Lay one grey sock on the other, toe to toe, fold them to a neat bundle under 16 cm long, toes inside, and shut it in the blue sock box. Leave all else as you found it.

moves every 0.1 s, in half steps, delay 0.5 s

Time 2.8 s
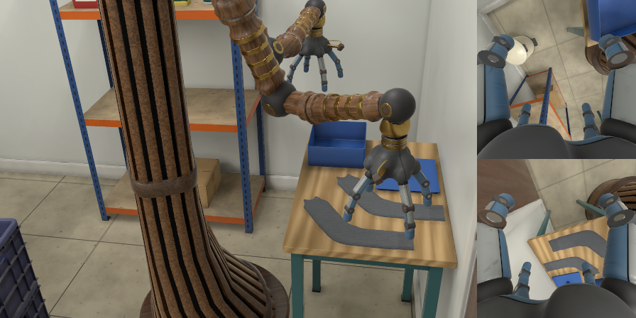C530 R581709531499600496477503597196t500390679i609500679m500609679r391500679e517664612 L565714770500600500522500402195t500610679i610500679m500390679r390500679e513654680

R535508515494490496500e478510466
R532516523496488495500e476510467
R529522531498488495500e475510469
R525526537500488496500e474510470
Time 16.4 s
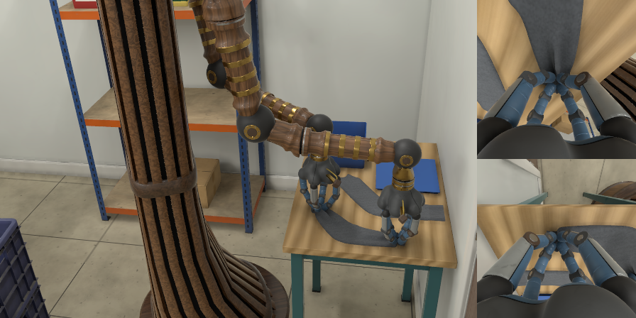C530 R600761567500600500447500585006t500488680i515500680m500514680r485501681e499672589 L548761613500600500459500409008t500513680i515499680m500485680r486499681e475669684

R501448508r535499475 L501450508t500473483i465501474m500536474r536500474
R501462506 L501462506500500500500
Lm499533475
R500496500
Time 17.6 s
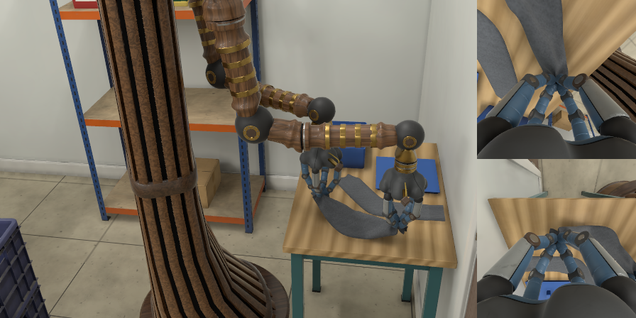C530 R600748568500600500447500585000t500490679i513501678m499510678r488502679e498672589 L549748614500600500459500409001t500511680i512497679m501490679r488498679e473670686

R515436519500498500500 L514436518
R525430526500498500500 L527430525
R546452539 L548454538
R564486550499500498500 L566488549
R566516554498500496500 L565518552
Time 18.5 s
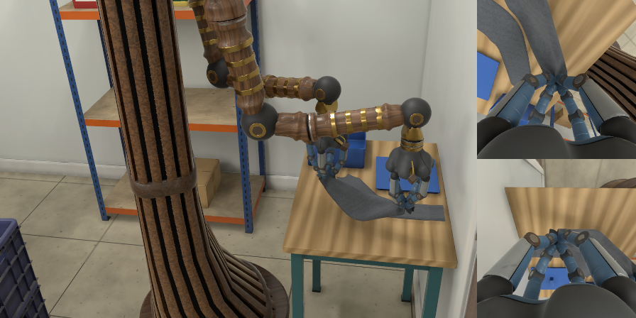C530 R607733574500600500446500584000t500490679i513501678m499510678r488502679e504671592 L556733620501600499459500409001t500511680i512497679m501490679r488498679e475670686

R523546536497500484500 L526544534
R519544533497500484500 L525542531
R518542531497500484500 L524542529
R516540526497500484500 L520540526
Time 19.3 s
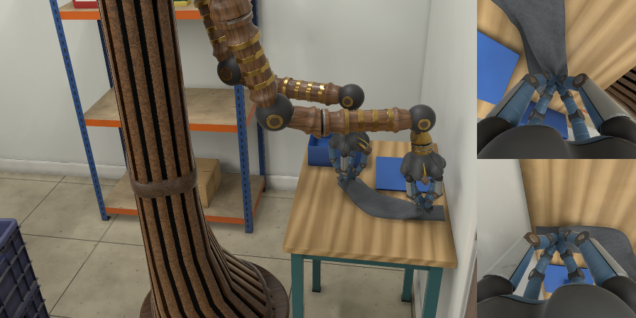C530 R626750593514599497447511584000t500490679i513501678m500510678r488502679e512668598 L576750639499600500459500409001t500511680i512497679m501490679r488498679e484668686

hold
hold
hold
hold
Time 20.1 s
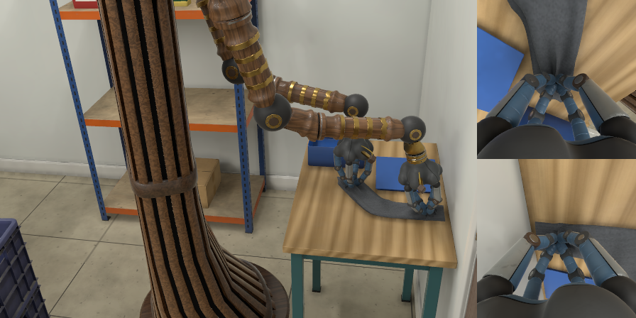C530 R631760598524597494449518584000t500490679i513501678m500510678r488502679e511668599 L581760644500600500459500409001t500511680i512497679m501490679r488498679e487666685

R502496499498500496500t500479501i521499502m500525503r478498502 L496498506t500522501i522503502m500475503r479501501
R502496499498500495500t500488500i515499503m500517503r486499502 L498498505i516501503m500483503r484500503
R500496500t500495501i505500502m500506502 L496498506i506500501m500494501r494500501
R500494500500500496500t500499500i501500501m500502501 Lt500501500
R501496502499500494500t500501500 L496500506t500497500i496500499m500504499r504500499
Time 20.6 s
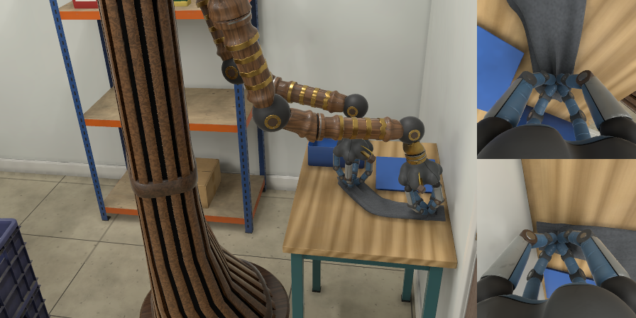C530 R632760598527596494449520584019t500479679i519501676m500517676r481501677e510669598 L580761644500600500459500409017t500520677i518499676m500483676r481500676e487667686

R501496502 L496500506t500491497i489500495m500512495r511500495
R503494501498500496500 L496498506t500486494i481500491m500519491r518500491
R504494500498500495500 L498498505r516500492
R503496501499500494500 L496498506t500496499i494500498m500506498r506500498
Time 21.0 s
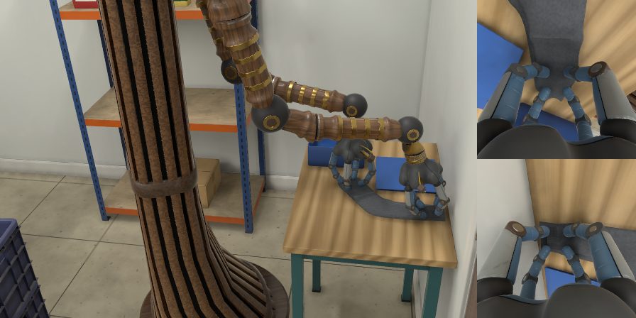C530 R633759598530595493450522584046t500467679i533500679m500532679r467500679e509669598 L580761645500600500459500409048t500535678i533500679m500467679r467500679e486667686

R501492502m500499500 L495496504t500502502i503500503m500496503r497500503
R496480502500500500500 L498480501t500505503i508500505m500492505r492500505
R491466504501500506500 L501460497t500504503i507500504m500493504r493500504
R484450507502500510500 L499436498t500509504i513500505m500487505r487500505
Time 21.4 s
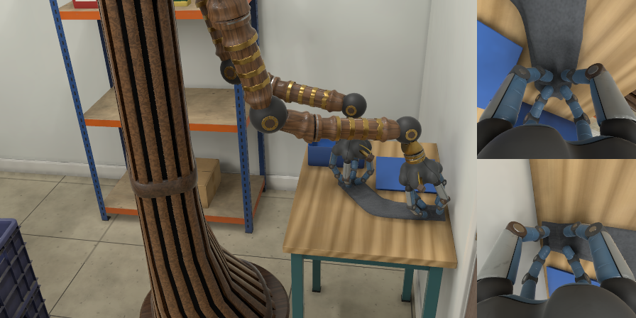C530 R633758598533594492451524584045t500468679i533500679m500533679r467500679e508669598 L580761646500600500459500409023t500523674i520500673m500480673r480500673e486667687

R478440510502498514500 L494422507502500499500
R465454515502496514500 L478432538503500497500
R457476521502494514500 L458452569502500495500
R451492524501494513500 L447464587502500495500
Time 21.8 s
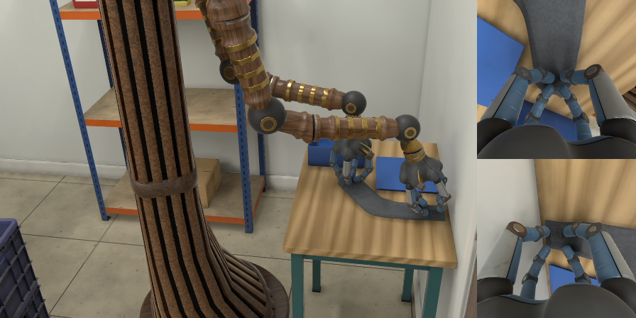C530 R633754598533594493451524584045t500468679i533500679m500532679r467500679e507670597 L580756646500600500459500409027t500525676i522500675m500478675r478500675e485668687

R451496524500494511500 L446468590503500497500
R453500523500494511500 L446474590505500496500
R456500520502494510500 L448478589504500494500
R456502520502496510500 L447482592504500494500
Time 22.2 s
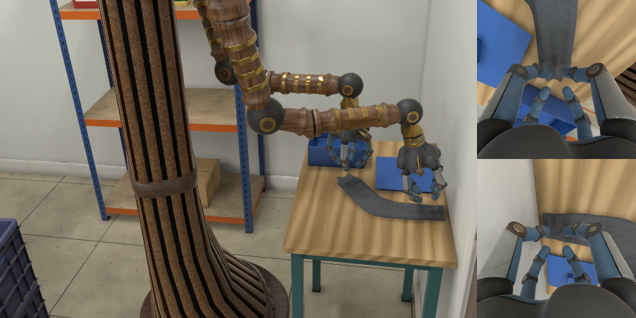C530 R626746601524597495446517583044t500468679i533500679m500532679r467500679e505670597 L576742654503600501459502409044t500532679i532500679m500468679r468500679e476670694

R458504519501496508500 L445486592505500496500e431498552
R461504520501494508500 L445490592505500496500
R462506519501494508500 L445494592504500494500
R463508516501496508500 L445498592505500491500
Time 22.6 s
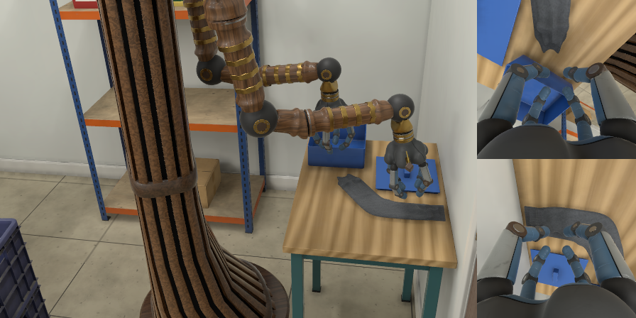C530 R617745606518598496442514580044t500468679i533500679m500532679r467500679e502671595 L566736671507600502459505409045t500532679i532500679m500468679r468500679e464673702

R465508515501496508500 L444500591505500491500
R467508515501496506500 L444502591504498494500
R469508514501496506500 L444504591504498494500e427474543
R467510515501496508500 L446502590505500491500e426470544
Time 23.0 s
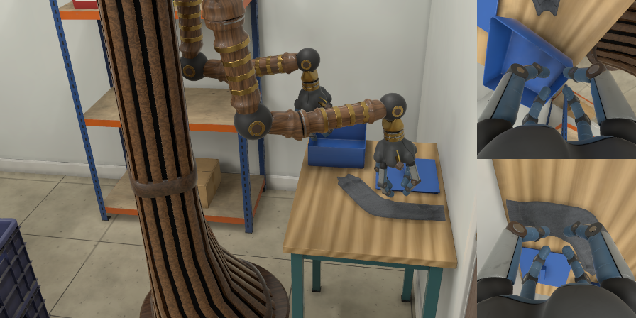C530 R607747610511599498438509578044t500468679i533500679m500532679r467500679e497672593 L553733693513599505459510409045t500532679i532500679m500468679r468500679e443672717

R467510515503496507500 L448502589505500491500e427468537
R468508512502496505500 L450502584504500494500e432468528
R472506510501496506500 L454500573504500494500e441468524
R479506507 L463500556502500495500
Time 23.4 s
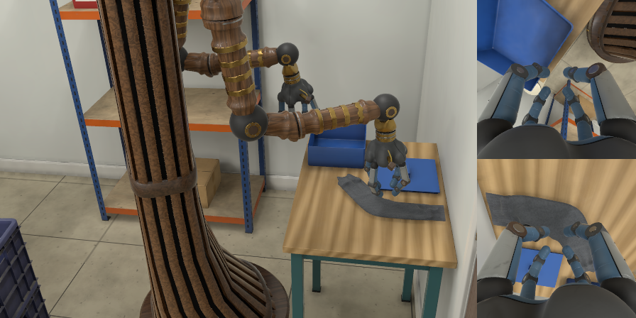C530 R600749614506600498435505576044t500468679i533500679m500532679r467500679e494672592 L541734714518598508460515409045t500532679i532500679m500468679r468500679e425667726

R486504504502498504500 L475500537503500497500
R492502501 L487500519
L496500506
L498500501500500500500
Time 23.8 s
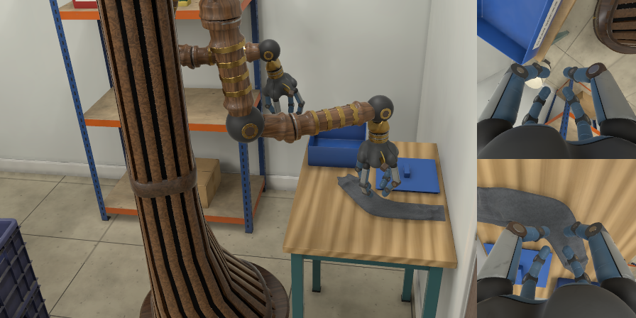C530 R594751617502600500433502574044t500468679i533500679m500532679r467500679e492672591 L531734730523597510461519410045t500532679i532500679m500468679r468500679e413661732

hold
hold
hold
hold
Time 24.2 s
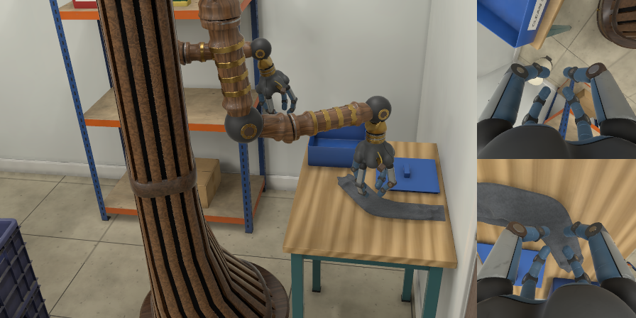C530 R591751618500600500432500573044t500468679i533500679m500532679r467500679e491672590 L527734738525596511461521410045t500532679i532500679m500468679r468500679e406657735

R499500498 L498498496
hold
L498498496
hold
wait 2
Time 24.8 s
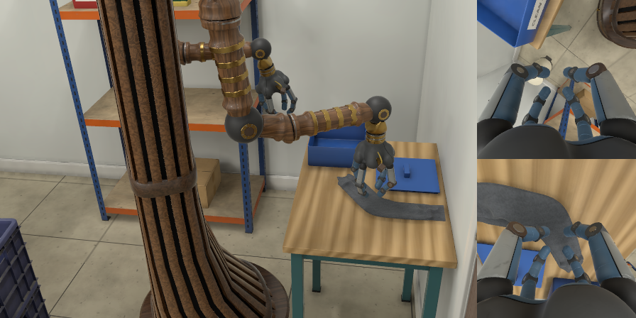C530 R591752618500600500432500573044t500468679i533500679m500532679r467500679e491672590 L527734738525596511461521410045t500532679i532500679m500468679r468500679e406657735

Rt500490500i506500499m500506499r494500499
hold
Ri506500499m500507500r494500499
Ri508500500m500507501r492500501
Ri509500501r491500501
Ri509500501r490500501
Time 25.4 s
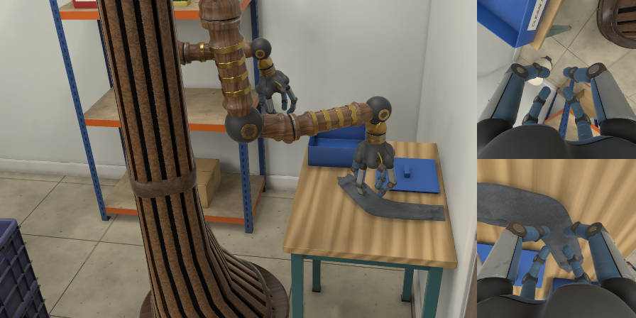C530 R591752618500600500432500574047t500466679i533500679m500533679r466500678e491672590 L527734737525596511461521410045t500532679i532500679m500468679r468500679e406657734

Ri509500501r491500501
Ri509500500r491500500
Ri509500500r490500500
Ri509500500r491500500
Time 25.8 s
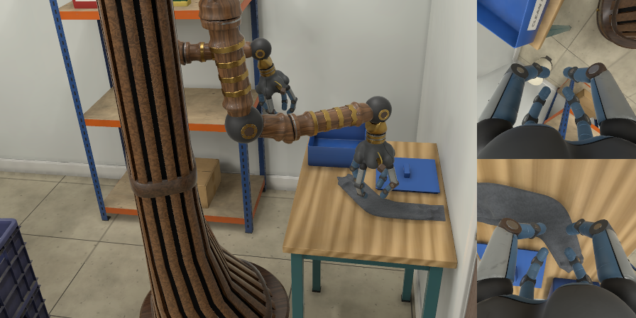C530 R591752618500600500432500574062t500458679i541500678m500540678r459500678e491672590 L527734737525596511461521410045t500532679i532500679m500468679r468500679e406657735

Ri510500500r490500500
Ri509500500r492500500
R499502498
R499514498
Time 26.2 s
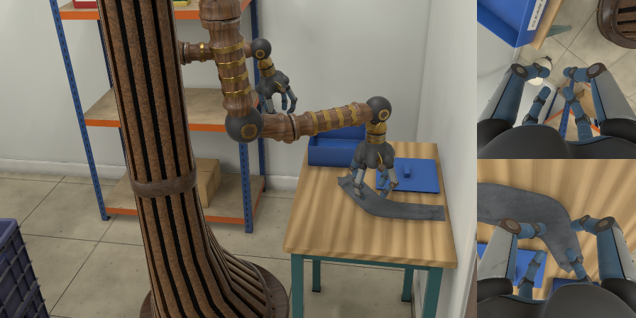C530 R591752618500600500432500574064t500458679i552500679m500542679r448500679e491672590 L527734737525596511461521410045t500532679i532500679m500468679r468500679e406657734

R501526497
R503534497499500498500i501500500
R501538497
R500532500
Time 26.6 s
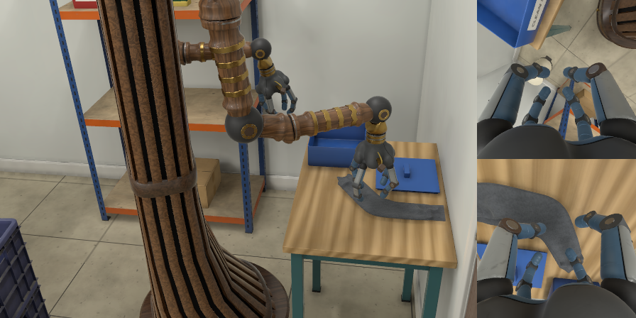C530 R591752618500600500432500573064t500458679i563500679m500542679r437500679e491672590 L527734737525596511461521410045t500532679i532500679m500468679r468500679e406657734

R500522500
R499510498
L499500498
hold
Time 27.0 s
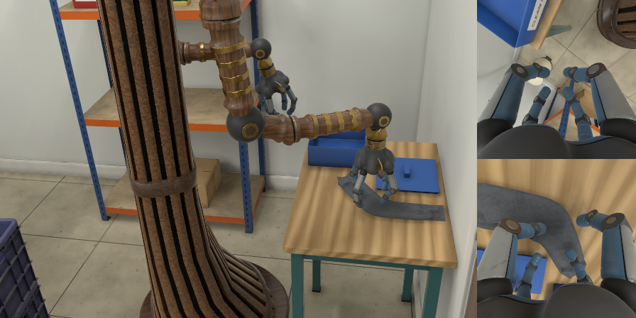C530 R592758617500600500432500573064t500458679i564500679m500542679r436500679e492672591 L527734737525596511461521410045t500532679i532500679m500468679r468500679e406657734

hold
hold
hold
hold
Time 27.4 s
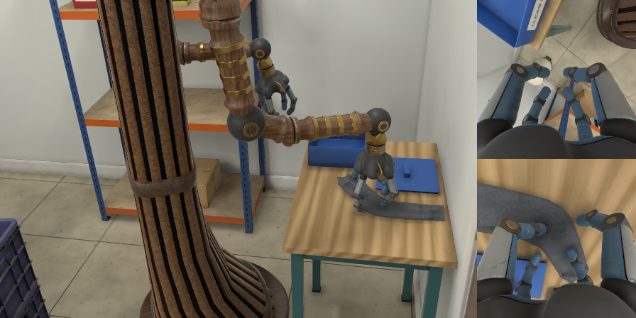C530 R592761618500600500432500574063t500459678i564500679m501542678r436500679e493672592 L527734737525596511461521410045t500532679i532500679m500468679r468500679e406657734

hold
hold
hold
L499498498
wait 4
Rt500508502m499494501
Rt500510501
Rt500510501
R495510498t500510500m500494501
Rt500510500m500494501
Rt500510500m500494501
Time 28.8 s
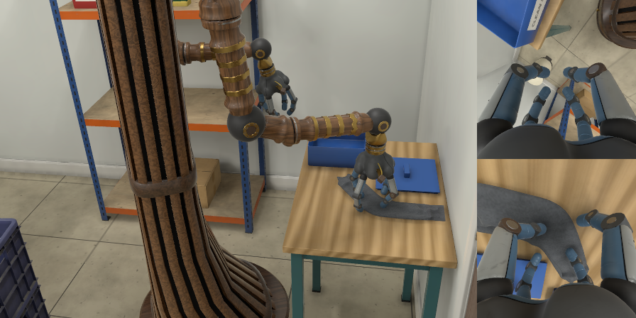C530 R592761618500600500432500574064t500459678i564500679m501542678r436500679e493672592 L527734737525596511461521410045t500532679i532500679m500468679r468500679e406657734

Rt500510499m500494500
Rt500510499m500494500
Rt500510498m500494500
Rt500512497m500494500
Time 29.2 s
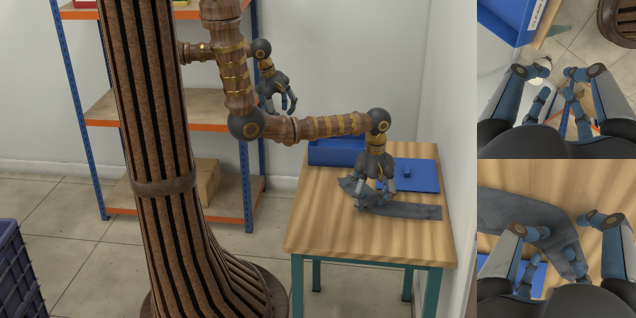C530 R593761618501600500432501574043t500472679i564500679m500535679r436500679e493672592 L527734737525596511461521410045t500532679i532500679m500468679r468500679e406657734

Rt500513495m500494500
Rt500511495m500494500
Rm500494500
R498500496499500498500
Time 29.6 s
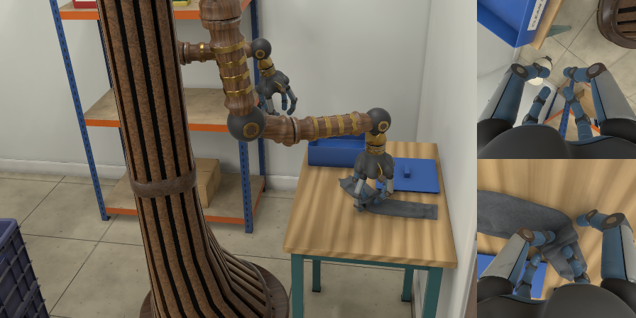C530 R592761618500600500432500573024t500484678i564500679m500527678r436500679e493672592 L527734737525596511461521410045t500532679i532500679m500468679r468500679e406657734

R498488495500500496500m500494500
R497468497502500495500m500492498
R497446497501500493500t500506496m500491497
R497430497502500490500t500506495m500489495
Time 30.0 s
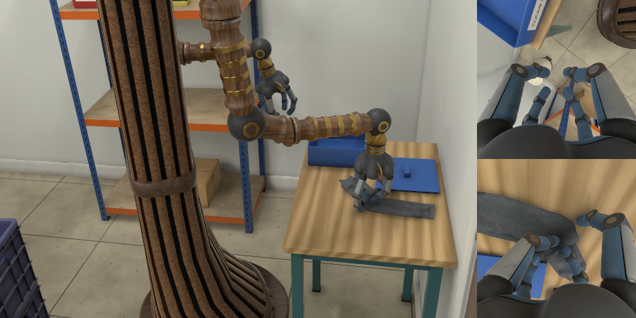C530 R592761618500600500432500573006t500496675i564500679m500521678r436500679e493672592 L527734737525596511461521410045t500532679i532500679m500468679r468500679e406657734

R496418500504500489500
R496412500502498490500
R495408504501498488500m500489495
R493408510503498488500
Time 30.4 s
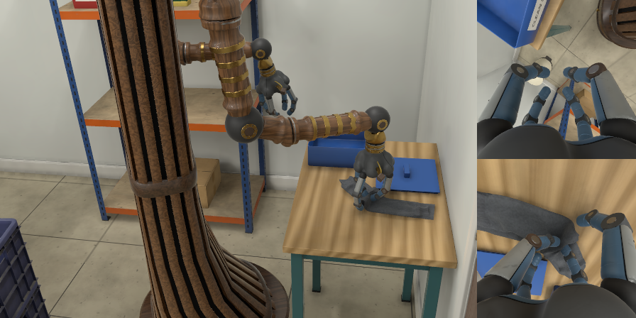C530 R592758618502600501432501574004t500497674i564500679m500521680r436500679e491673590 L527734737525596511461521410045t500532679i532500679m500468679r468500679e406657734

R491406515503496488500
R488406523502492486500
R488406532502490484500
R484406538502490484500
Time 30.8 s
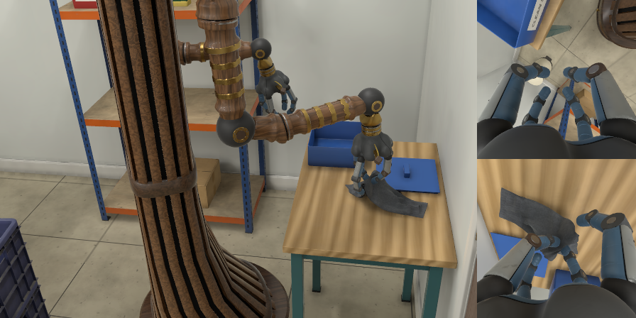C530 R592741618510599503432505573003t500498673i564500679m500520680r436500679e485673586 L527734737525596511461521410045t500532679i532500679m500468679r468500679e406657734

R481408546502488484500
R478412554501486487500m500489495
R477418565501484488500
R473430573500482489500
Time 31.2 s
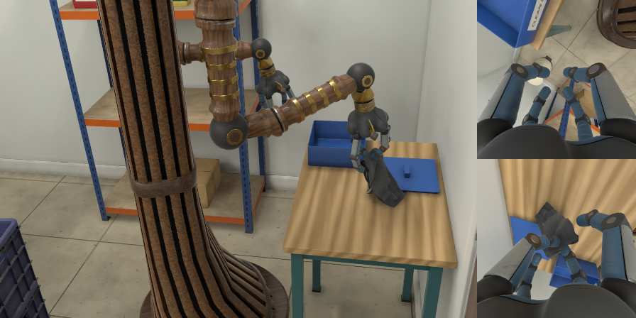C530 R591720621521598505431511571003t500497674i564500679m500519680r436500679e480673583 L527734737525596511461521410045t500532679i532500679m500468679r468500679e406657734

R469446584499478494500
R468462591501476497500
R468478595502476499500m500489495
R467492598501476502500
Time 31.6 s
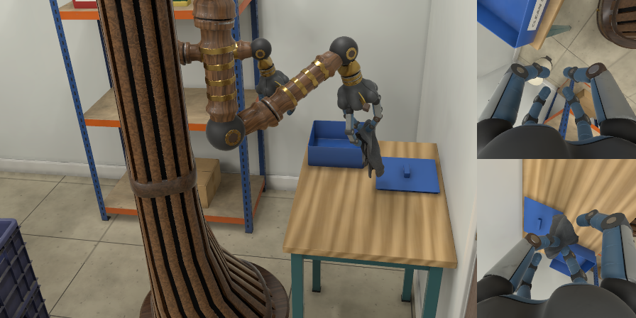C530 R587700631532594508426519565003t500497674i564500679m500519680r436500679e479673582 L527734737525596511461521410045t500532679i532500679m500468679r468500679e406657734

R465500599502474505500
R464506597502474505500m501488494
R467506593502476505500
R469504588504478505500
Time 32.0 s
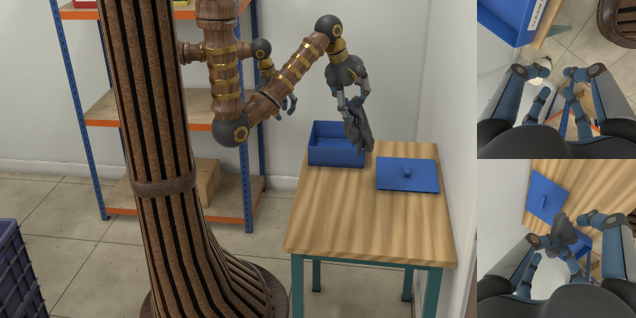C530 R581688650535593514418523553002t500497674i564500679m500519680r436500679e483673587 L527734737525596511461521410045t500532679i532500679m500468679r468500679e406657734

R472504576503480503500
R477502561503484501500
R483500545504488500500
R488500527503490501500
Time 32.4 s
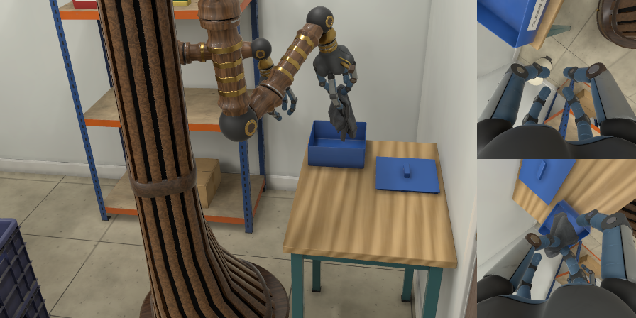C530 R574688672530593520409521536002t500497674i564500679m499519680r436500679e488673594 L527734737525596511461521410045t500532679i532500679m500468679r468500679e406657734

R494500511503496501500
hold
hold
hold
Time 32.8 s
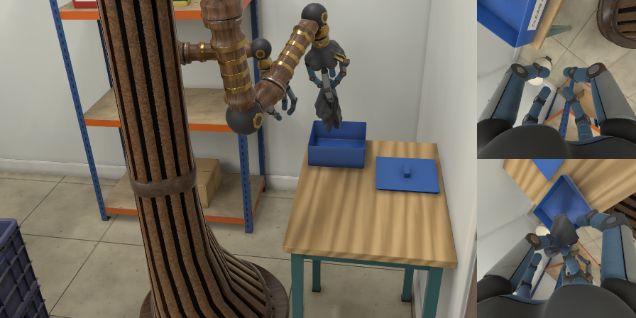C530 R568689690524594525404519523002t500497673i564500679m499519680r436500679e492672601 L527734737525596511461521410045t500532679i532500679m500468679r468500679e406657734

hold
hold
hold
hold
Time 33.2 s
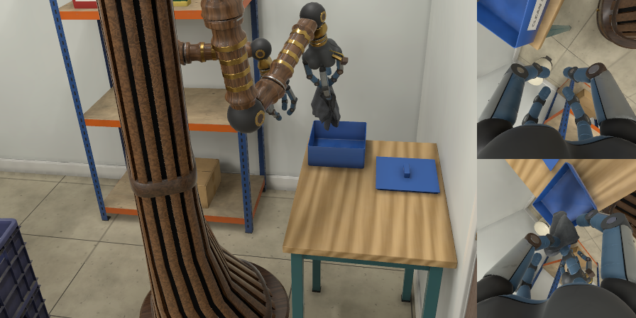C530 R566689695523594527403518519002t500497673i564500679m499519680r436500679e493671603 L527734737525596511461521410045t500532679i532500679m500468679r468500679e406657734

hold
hold
hold
R500512500495500504500
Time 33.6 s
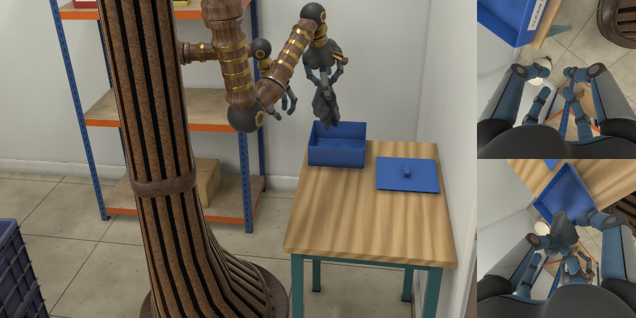C530 R566689694523593527403518519002t500497673i564500679m499519680r436500679e493671603 L527734737525596511461521410045t500532679i532500679m500468679r468500679e406657734

R502526504491500509500
R504540509488502512500
R507552510483502516500
R515556509482500519500e529486546
